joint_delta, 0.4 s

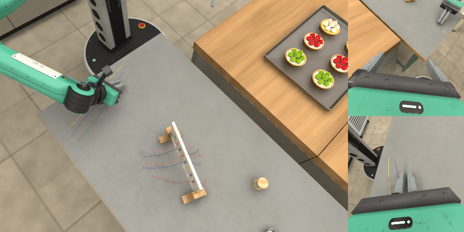R joints 95 82 -107 103 -44 74 -91, 464 -381 16, -14 72 -68, 98 19 -1, 8. L joints 59 36 -48 138 -117 80 31, 451 26 135, 39 -65 -65, -84 -55 4, 110. Torso joints 524. Camera 883 -610 828, -22 32 -92, 71 70 7

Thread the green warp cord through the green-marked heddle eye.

R499499500499501500499497
